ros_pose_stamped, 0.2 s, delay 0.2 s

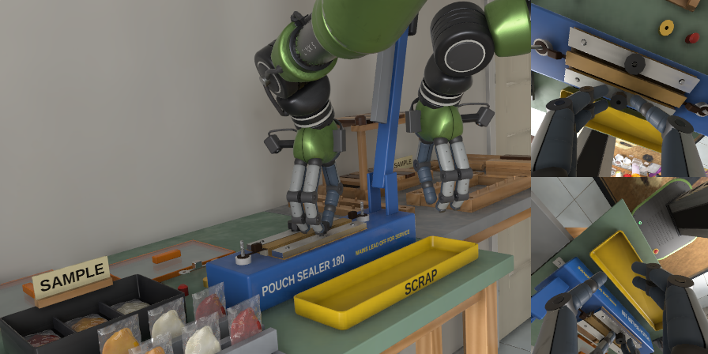R 333 -146 102, 0 0 -100, -87 49 0, 35, tips 0 -27 146, 12 25 146, -12 25 146. L 439 4 87, -2 10 -99, 26 -96 -10, 30, tips 0 24 145, 12 -23 146, -12 -23 146. Base. Camera -113 570 292, 75 -64 -17, -66 -75 -9
right_pose: {position: {x: 0.3332, y: -0.1462, z: 0.1024}, orientation: {x: 0.503, y: -0.864, z: 0.000, w: 0.001}}
right_gripper: {position: 0.0346}
right_thumb: {thumb_x: 0.0000, thumb_y: -0.0266, thumb_z: 0.1458}
right_index: {index_x: 0.0115, index_y: 0.0249, index_z: 0.1465}
right_middle: {middle_x: -0.0115, middle_y: 0.0253, middle_z: 0.1464}
left_pose: {position: {x: 0.4388, y: 0.0044, z: 0.0868}, orientation: {x: -0.990, y: -0.133, z: 0.006, w: 0.051}}
left_gripper: {position: 0.0299}
left_thumb: {thumb_x: 0.0000, thumb_y: 0.0240, thumb_z: 0.1446}
left_index: {index_x: 0.0115, index_y: -0.0232, index_z: 0.1460}
left_middle: {middle_x: -0.0115, middle_y: -0.0228, middle_z: 0.1458}
base: {forward: 0.0000, left: 0.0000, turn_left: 0.000}

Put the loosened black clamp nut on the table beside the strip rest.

right_pose: {position: {x: 0.3331, y: -0.1461, z: 0.1025}, orientation: {x: 0.503, y: -0.864, z: 0.001, w: 0.000}}
right_gripper: {position: 0.0344}
right_thumb: {thumb_x: 0.0000, thumb_y: -0.0265, thumb_z: 0.1459}
right_index: {index_x: 0.0115, index_y: 0.0247, index_z: 0.1464}
left_pose: {position: {x: 0.4357, y: 0.0040, z: 0.0867}, orientation: {x: -0.990, y: -0.133, z: 0.006, w: 0.049}}
left_gripper: {position: 0.0301}
left_thumb: {thumb_x: 0.0000, thumb_y: 0.0224, thumb_z: 0.1452}
left_index: {index_x: 0.0115, index_y: -0.0217, index_z: 0.1463}
left_middle: {middle_x: -0.0115, middle_y: -0.0209, middle_z: 0.1465}
base: {forward: 0.0002, left: 0.0000, turn_left: 0.000}
